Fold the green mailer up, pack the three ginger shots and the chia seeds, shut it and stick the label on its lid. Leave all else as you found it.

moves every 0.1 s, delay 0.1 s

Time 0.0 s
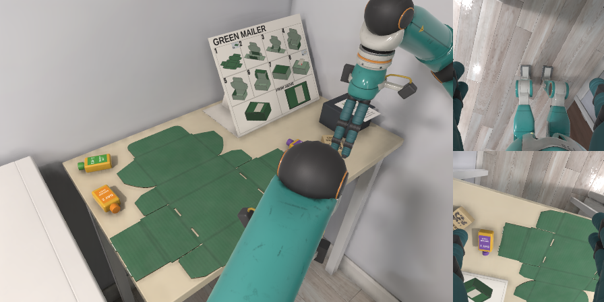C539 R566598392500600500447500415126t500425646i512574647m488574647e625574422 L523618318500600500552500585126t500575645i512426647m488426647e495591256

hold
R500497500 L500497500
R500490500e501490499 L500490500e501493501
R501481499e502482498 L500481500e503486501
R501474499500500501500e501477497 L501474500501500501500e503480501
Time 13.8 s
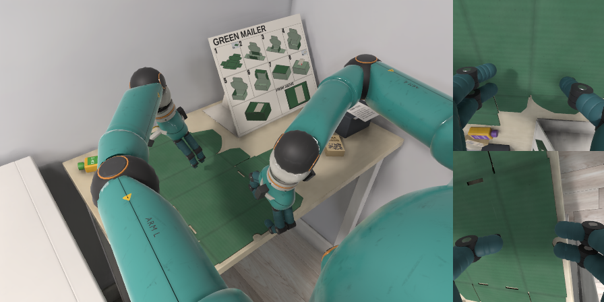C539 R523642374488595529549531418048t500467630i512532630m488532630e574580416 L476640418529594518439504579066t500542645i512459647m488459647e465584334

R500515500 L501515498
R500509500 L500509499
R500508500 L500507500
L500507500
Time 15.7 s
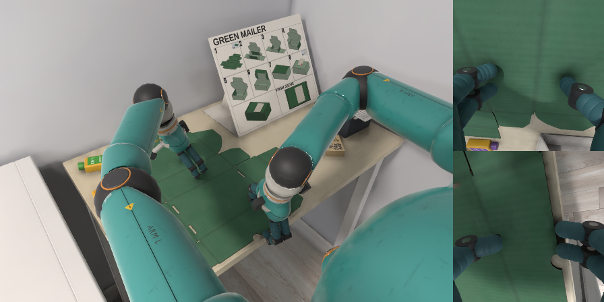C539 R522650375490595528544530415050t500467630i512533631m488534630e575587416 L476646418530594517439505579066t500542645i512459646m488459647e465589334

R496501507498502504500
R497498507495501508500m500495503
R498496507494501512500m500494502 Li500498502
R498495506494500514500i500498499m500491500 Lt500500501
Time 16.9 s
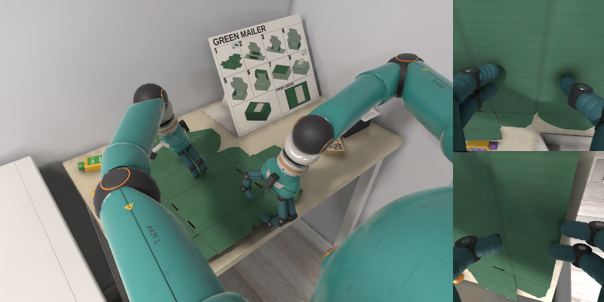C539 R519643377465593504562526426049t500467630i512538632m488527629e598581421 L476646418530594518439504579065t500543646i512462646m488459647e465589334

R495491504502492499500i500487498m500506502 Li500491502
R495492504502493499500i500486497 Lt500501501i500490502
R496494504502495500500i500485497 Li500489502
Ri500485496 Lt500501500i500488501
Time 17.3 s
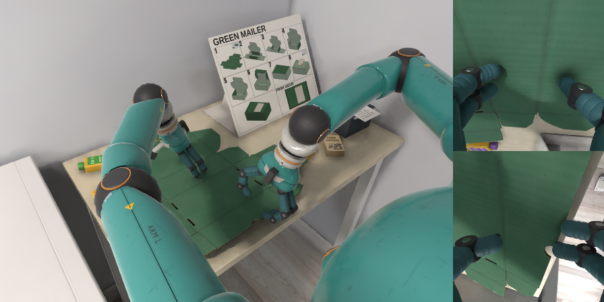C539 R519639376467594500571526435051t500467630i512538632m488531631e597578421 L476646418530594517439505579063t500541645i512463646m488459647e465589334

Ri500484496m500501500 Li500487501
Ri500483495
R496497505i500483495 Li500486501
R494484508505499500500i500483495e494485500 Li500485501
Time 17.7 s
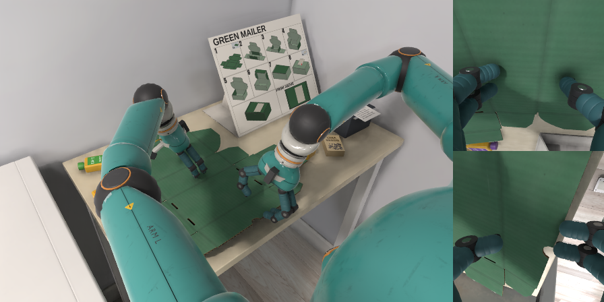C539 R519638376467594500572526436050t500467630i512536631m488532631e597578421 L476646418530594518439505579064t500542645i512463646m488459647e465589334

R492469513508499499500i500483495 Li500484501
R489463516510501499500
R486465518509503499500i500485496 Li500483501
R484466521508504498500
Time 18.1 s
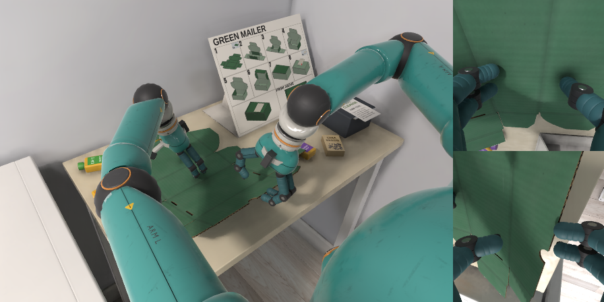C539 R516626380468594511573531439047t500467630i512530628m488532631e594570420 L476646418530594518439505579065t500542645i512462646m488459647e465589334

R482469523507506497500i500489499 Li500482501
R480472525506507497500
R479475527504508498500i500495503e485483495
R480478529504508500500i500499504 Li500482502
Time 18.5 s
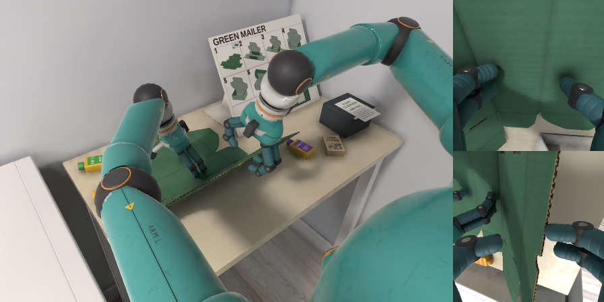C539 R509612389474594522568534435043t500467630i512522626m488532631e587562418 L476646418530594517439505579065t500542645i512461646m488459647e465589334

R480480530505508502500i500502503
R480485531506508504500i500504502 Li500483501
R480488532507506506500i500505501
R479491532506503505500i500505501
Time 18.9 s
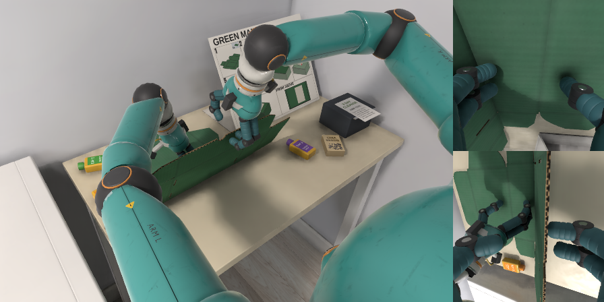C539 R500604402474591531559541430045t500467630i512525631m488532631e582557417 L476646418530594517439505579066t500542645i512459647m488459647e466588334

R480495528i500505501
R497505504497500498500i500504500
R515515480491500493500i500503500
R522520472488500491500
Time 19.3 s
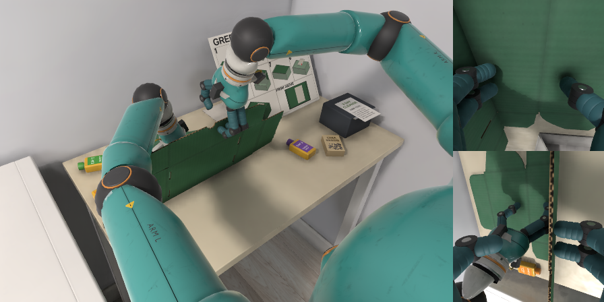C539 R495604409473591533557542429048t500467630i512531631m488532631e580558416 L476646418530594517439505579066t500542645i512458647m488459647e466588334

R521522473487500490500e501504501
R519524475486500489500e499507501
R518526476485500488500
R517529477485500489500
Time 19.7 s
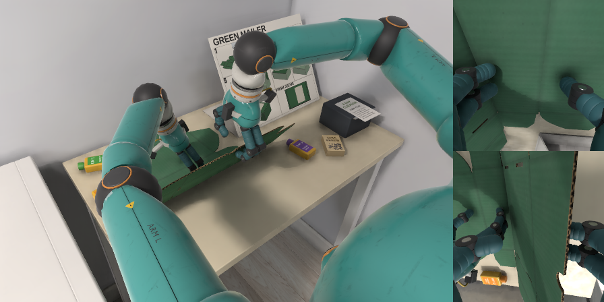C539 R506614396490599513562517423049t500467630i512532631m488532631e580561417 L476646418530594517439505579067t500542645i512458647m488459647e466588334

R516529480486500490500 Li500485500
R510518488491500493500m500499500 Li500487501
R503506496
Li500488501
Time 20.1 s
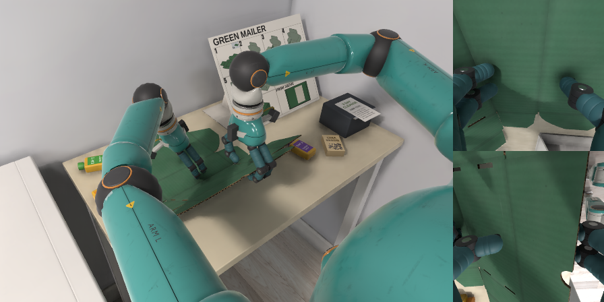C539 R512624389502600498563497422049t500467630i512532631m488532631e580568418 L476646418530594517439505579067t500542645i512456647m488459647e466588334

hold
L500507498t500496500i500497501m500504500
L499494497501498500500t500495500i500509500m500505500
R500502500 L496479496501496499500t500495500i500510500m500505500
R504511495497500498500 L493469495502494497500t500495500i500510499m500505500
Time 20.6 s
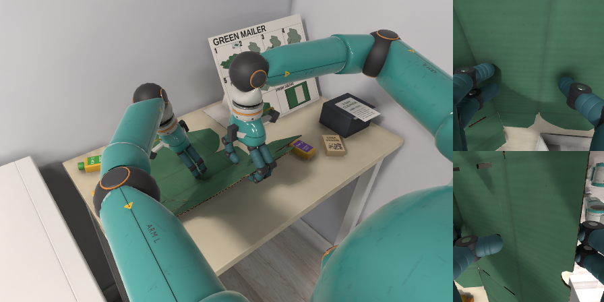C539 R512624389502600497563496422048t500467630i512532631m488532631e579568418 L476646417530594517439506579063t500539645i512457647m488461647e464588333

R508522489494500495500 L491471492501492496500m500504500
R509528488493500494500 L487478488501491494500t500492499i500505499m500506499
R509529489492500494500 L484482486501490493500t500499500i500501500m500501500
R507528490491500494500 L483485485501489493500
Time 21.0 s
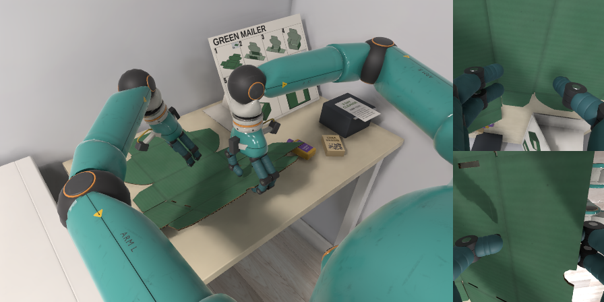C539 R515632385508599490562487423048t500467630i512532631m488532631e579573418 L472633414533592523430507571049t500534645i512467646m488467647e455585326

R505527492490500493500 L483486484500489493500m500499500
R503524496488500491500i500499499 L482487484500489493500
R501520499486500489500m500500499 L481489485501489492500
R498515502485500489500 L482492487501489492500
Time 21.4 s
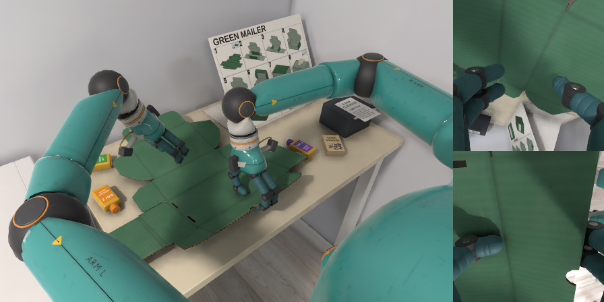C539 R518643381519595476560470426048t500467629i512533631m488532631e577581417 L465627407538588530420514559050t500534645i512467647m488467646e445585315

R498511503487500490500 L482496488500489493500
R500508502497499497500 L482498489500489493500
R502506499507499505500t500498501 L483499489501489493500
R504507497512500509500 L483499488501489493500
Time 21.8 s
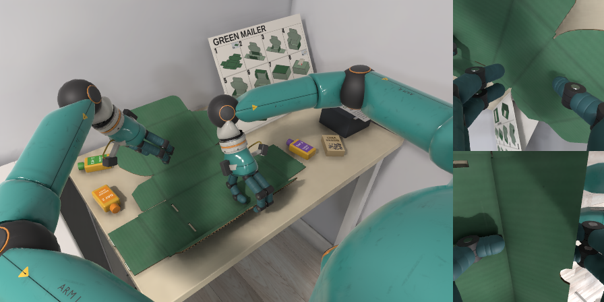C539 R517647382529589464556454431047t500469629i512532631m488533631e573586415 L457624401541583538413522545050t500534645i512467647m488467646e438586306

R504506497512500510500 L482499489501489493500
R504504496512500510500t500499501m500499500 L482499489501489493500
R505502494513500510500e511489504 L482500489500488493500
R506500492513500510500m500499500 L483502491501488493500
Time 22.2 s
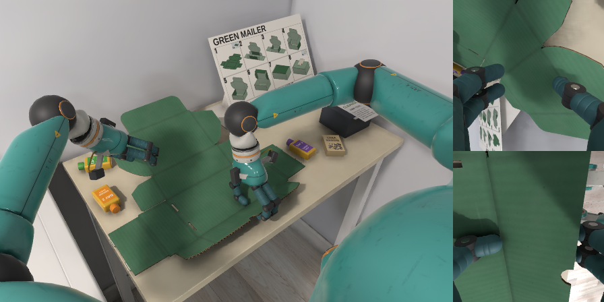C539 R518649381514597482561477424049t500466630i512532630m488533630e579583417 L450623396542578547410531530050t500534645i512467647m488467646e434589296

R507499491513500510500 L485504493501489493500
R507496490513500510500t500500499 L486507496501489493500
R507490491513500510500t500501499 L486509498501489493500
R507482491513500510500 L487511499501489493500
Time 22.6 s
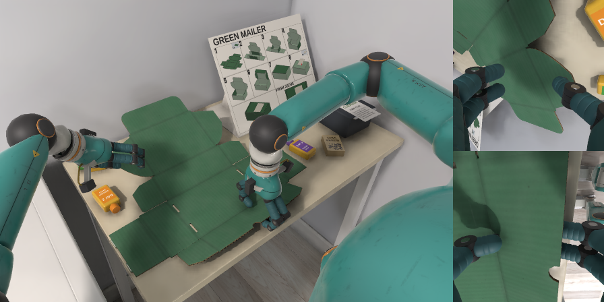C539 R521649378500600500563500422049t500466630i512532630m488532630e582579419 L444624393541573554409539516050t500534645i512467647m488467646e432591288

R506477492513500510500 L487511501501489493500
R504484495508500506500 L490513504500489493500
R501494499 L493516508500489493500
L497522514501488493500
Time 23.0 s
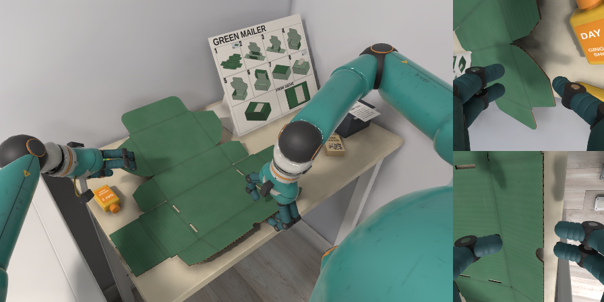C539 R523641375484597519561524425048t500466630i512532630m488532630e582575419 L438629394539567563413550500050t500534645i512467647m488467646e432595284

L499522518501489494500
L500514512501494496500
hold
L500500500500499500500
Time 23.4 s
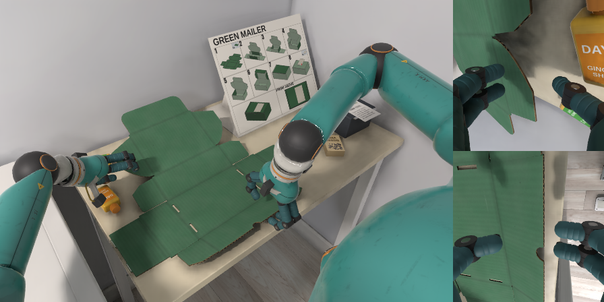C539 R523641375485597519561524425048t500466630i512532630m488532630e582575419 L436637399535564569418557489050t500534645i512467647m488467646e434601287

hold
hold
R498497502500507503500t500499503i500505507m500505507
R495492504500514507500t500495510i500509515m500509515
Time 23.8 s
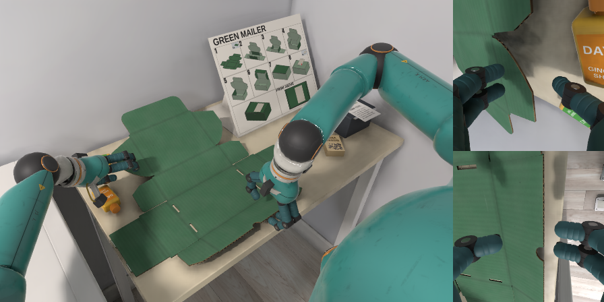C539 R523641375485597519561524425048t500466630i512532630m488532630e582575419 L436637400535563569419557488050t500534645i512467647m488467646e434601287

R494490506500517508500t500484515i500516514m500516514
R494491506500517507500e500496500
R494491506500517507500i500508503m500508503
R494490506500517508500
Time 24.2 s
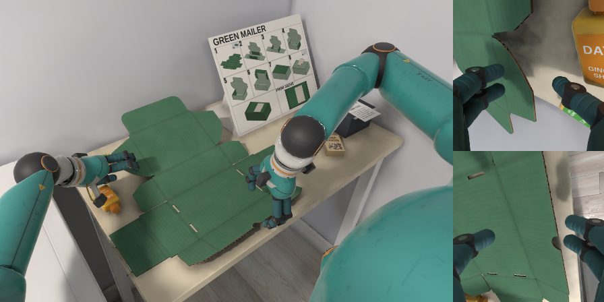C539 R521637377480595522540529413077t500453644i512547645m488547646e582574419 L436637400535563569419557488050t500534645i512467647m488467646e434601287

R494490505500516508500
R494491505500516508500t500498499
R493492505500516507500t500498500
R493493506500516507500
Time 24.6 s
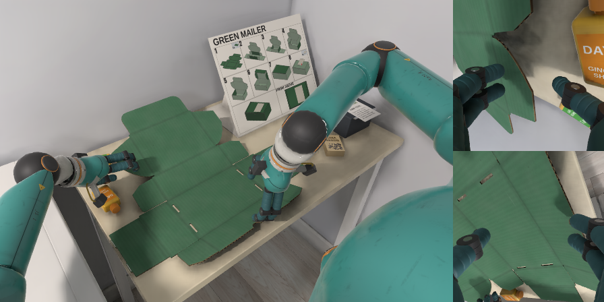C539 R518633379475593528513532406084t500450645i512551646m488551647e582574419 L436637400535563569419557488050t500534645i512467647m488467646e434601287

R494497506499516508500
R494502506498515510500e502505500
R493506506497515510500
R493508507496515510500
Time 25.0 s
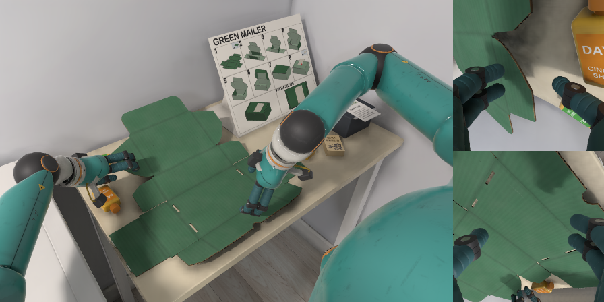C539 R515631382471590533486530406086t500448645i512551646m488551647e581575418 L436637400535563569419557488050t500534645i512467647m488467646e434601287

R493509507496514510500
R493509506497514510500
R493509506497514511500
R493509506497514511500e504521499
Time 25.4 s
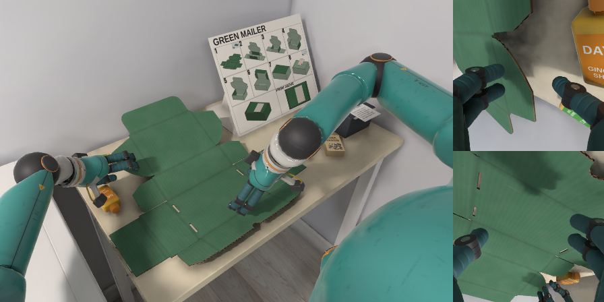C539 R511635385465587535462521410086t500448645i512551646m488551647e583581419 L436637400535563569419557488050t500534645i512467647m488467646e434601287

R493509506496514510500e504529497
R492509506496514510500e505540493 L500500500
R492508507497515511500e506551488
R493509506497515511500e506556483
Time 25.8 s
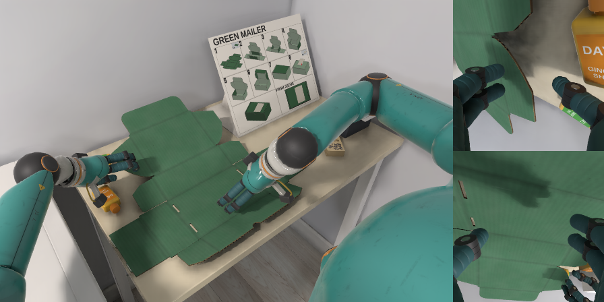C539 R508639388460583538441508420086t500448645i512551646m488551647e585594417 L436637400535563569419557488050t500534645i512467647m488467646e434600287

R493510506497515510500e505555480
R493509507497513510500e504547479
R496510504498508506500e504531485
R499512501500503502500
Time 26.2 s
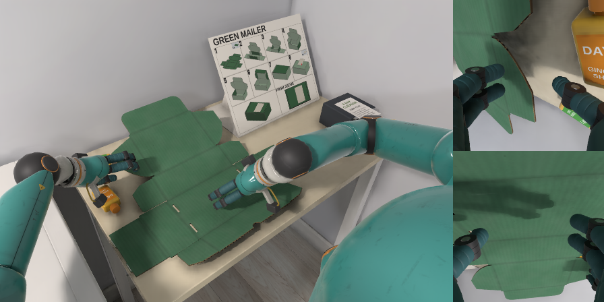C539 R505643390456579542425493434086t500448645i512551646m488551647e587617409 L436637400535563569419557488050t500534645i512467647m488467646e434601287

R500512500
R500512499
R500507500
hold
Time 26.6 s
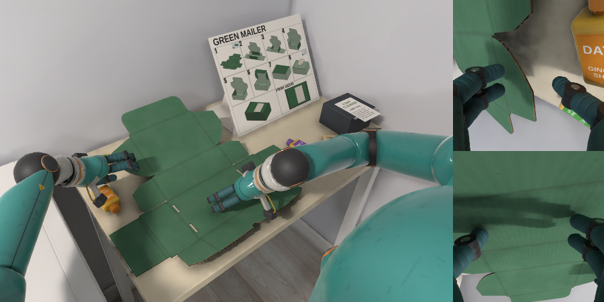C539 R504647391456578544423492436086t500448645i512551646m488551647e588621407 L436637400535563569419557489050t500534645i512467647m488467646e434601287

hold
hold
R500506500498500501500
Rt500501501 L500500501e497489500
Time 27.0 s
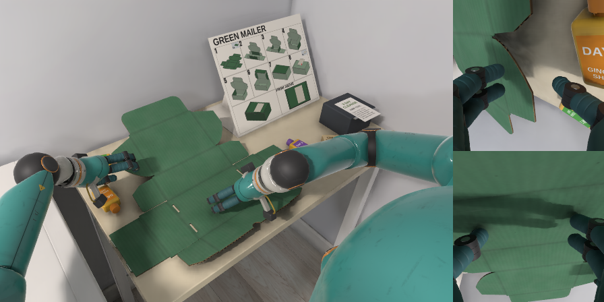C539 R504647391456578545423494436086t500448645i512551646m488551647e588621407 L436637399535563569419557488050t500534645i512467647m488467646e434601287

Le495480500
Le495478500
Le495479501
Le496479502
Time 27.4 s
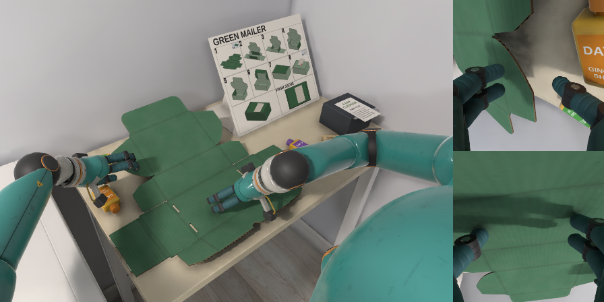C539 R504647391456578545423493437086t500448645i512551646m488551647e588621407 L437637400534563569419557488050t500534645i512467647m488467646e432594287

Le497480504
Le499480503
L500501500e499481504
Le500482505
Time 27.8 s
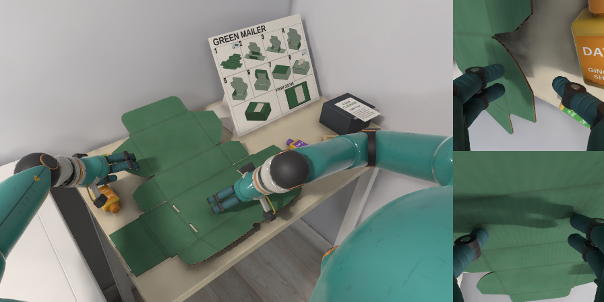C539 R504647391456578545423494437086t500448645i512551646m488551647e588621407 L436637400534563570419557489050t500534645i512467647m488467646e431585288

Le500484505
Le501483505
hold
hold
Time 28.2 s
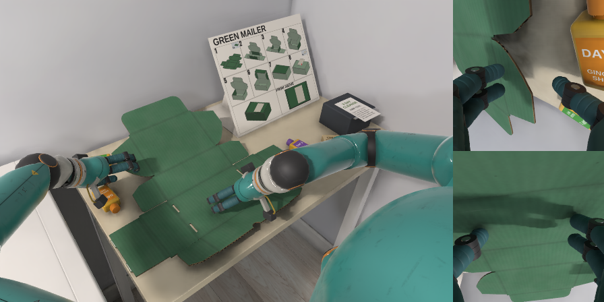C539 R504647391456578545423494437086t500448646i512551646m488551647e588621407 L436637400534563570419557489050t500534645i512467647m488467646e431578290

hold
hold
L502500501500501500500
R500508500 L510500501504503499500
R500510500t500502501 L519500501508504497500
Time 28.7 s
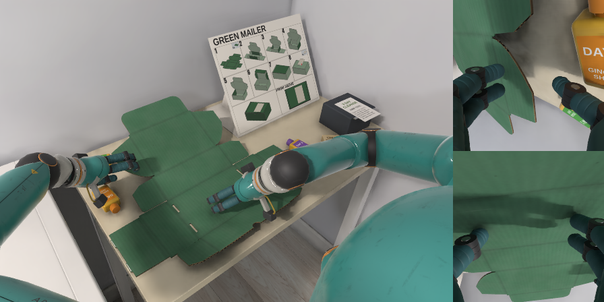C539 R504647391456578545423494437086t500448646i512551646m488551647e588621407 L437637400535563569419557489050t500534645i512467647m488467646e431577290

R500511500 L521500505510502493500
L520499511510499490500
L520499514508498489500
L521498514507498490500
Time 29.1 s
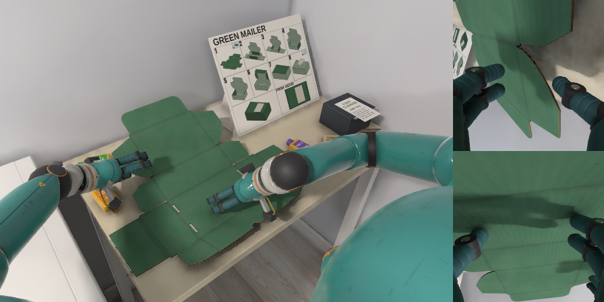C539 R504647391456577546423494437086t500448646i512551646m488551647e588621406 L446636402542550576424565499050t500534645i512467647m488467646e431585288

L522496514505500495500
L522495511504503500500
Ri500500501 L517494502503508505500
L511494492502512508500
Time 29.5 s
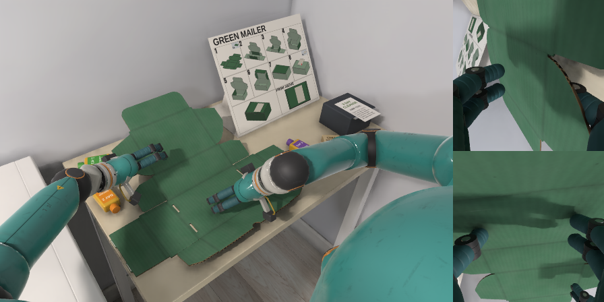C539 R504647391456578546423494437086t500448646i512551646m488551647e588621406 L454635407545540580429571504050t500534645i512467647m488467646e432591290

L509491489503515509500t500499500
Rt500503500 L508489489504515508500
L509487488504513508500
L510486485505511507500t500498500
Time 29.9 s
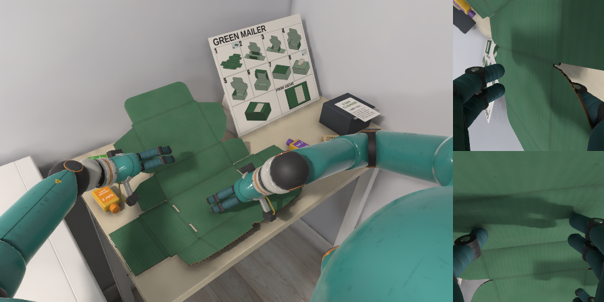C539 R504647391456577546423494437086t500448646i512550647m488551647e588621406 L459632404554543573424562520051t500535645i512467647m488467646e432589289

L512488481509511505500
L514492477511511504500
Rt500503501 L516499475512511505500t500497500
L516506475512510507500
